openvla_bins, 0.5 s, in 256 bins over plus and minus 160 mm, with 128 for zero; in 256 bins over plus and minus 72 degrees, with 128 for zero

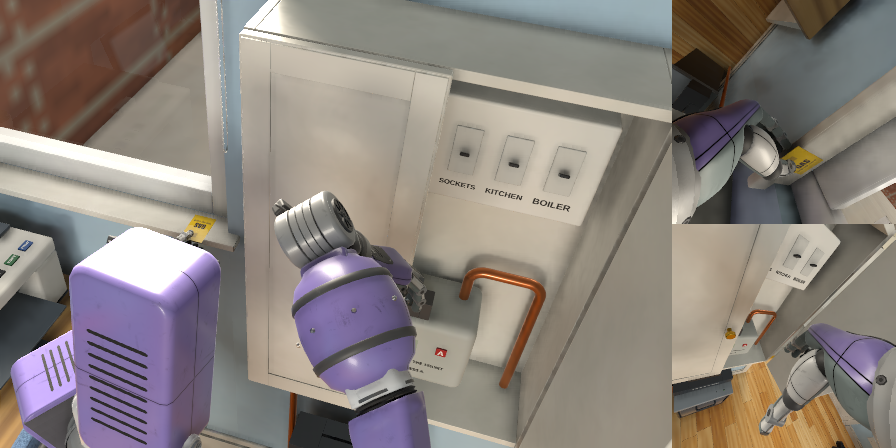R 47 114 893, -7 75 66, 87 -28 41, 96, tips 15 -12 123, 21 106 124, 4 106 125, -13 107 122. L -335 39 1482, 39 -58 71, 8 -75 -66, 18, tips 14 -30 125, 21 -61 124, 4 -64 126, -12 -64 122. Camera 1031, 7 -75 -66

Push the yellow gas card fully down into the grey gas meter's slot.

128 128 128 128 128 128 255 128 128 128 128 128 128 128 128 128 128 128 128 127 129 126 128 128 128 15 128 121 128 128 133 128 128 135 128 128 134 128
